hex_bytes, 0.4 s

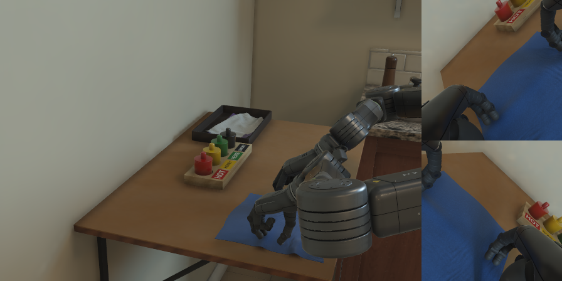R 217 610 1168, -6 100 1, -98 -6 21, 35, tips 15 22 124, 23 71 125, 6 71 125, -10 40 66, -21 39 59. L 143 610 995, -5 100 3, 82 6 -57, 30, tips 16 -25 124, 23 -70 125, 6 -71 124, -10 -40 65, -21 -39 58. Base. Camera 1531, 0 36 93, 100 -1 0

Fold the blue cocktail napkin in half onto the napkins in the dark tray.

7FE7FA8508008008009CF80080080080080080080D8067FE8118007FE80080080080D8058528008008009CB8008008008008008008007F27FE8008008008007F3807800800800
